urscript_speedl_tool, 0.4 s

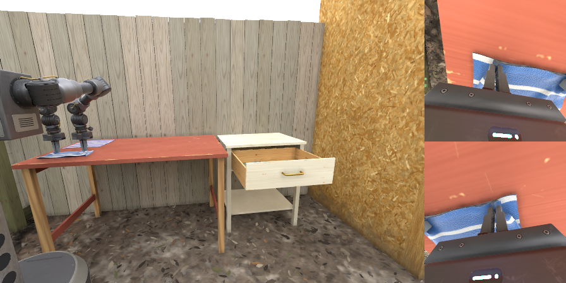R -907 299 1210, 0 100 0, 99 0 14, 6. L -1081 299 1185, 0 100 0, 99 0 13, 4. Base. Camera 1128, 0 21 98, 100 2 0

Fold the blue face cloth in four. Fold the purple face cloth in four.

speedl(in_tool([0.002, 0.000, 0.002, 0.00, 0.00, 0.00]), a=5) # right
rq_move(238) # right
speedl(in_tool([0.001, 0.000, 0.003, 0.00, 0.00, 0.00]), a=5) # left
rq_move(252) # left
set_base([0.000, 0.000, 0.000])
